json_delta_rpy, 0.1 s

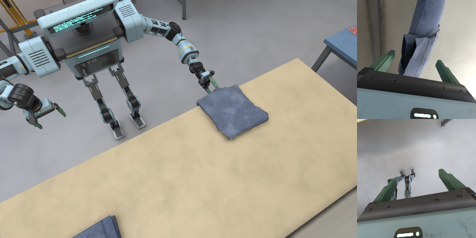R 401 -329 174, 0 6 -100, 2 -100 -6, 110. L 554 542 -11, 99 0 -11, 11 1 99, 108. Base. Camera 1187 -43 1058, -46 24 -86, 50 86 -3

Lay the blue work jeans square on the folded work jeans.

{"left": {"position": {"x": 10.0, "y": -0.5, "z": 0.0}}}
